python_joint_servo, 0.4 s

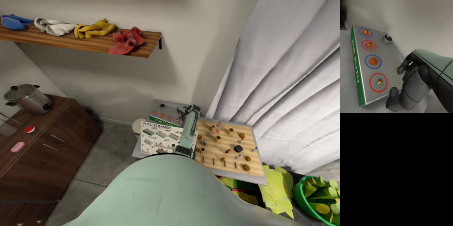R joints 22 25 67 27 -64 -46, 700 -129 906, 1 0 -100, 95 31 1, 26, tips 22 24 128, 22 88 131, 8 52 89, -13 48 79. Torso joints 793. Base. Camera 104 30 1767, 60 -6 -80, -7 -100 2
arm.servo_j([0.390, 0.437, 1.164, 0.473, -1.121, -0.806])
arm.gripper.move(0.026)
arm.move_thumb(0.022, 0.024, 0.128)
arm.move_index(0.022, 0.088, 0.131)
arm.move_middle(0.008, 0.052, 0.089)
arm.move_ring(-0.013, 0.048, 0.079)
torso.move(0.793)
base.move(0.000, 0.000, 0.000)

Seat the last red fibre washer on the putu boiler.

arm.servo_j([0.503, 0.407, 1.224, 0.372, -1.085, -0.607])
arm.gripper.move(0.027)
arm.move_thumb(0.022, 0.025, 0.128)
arm.move_index(0.022, 0.087, 0.131)
arm.move_middle(0.008, 0.052, 0.090)
arm.move_ring(-0.013, 0.049, 0.079)
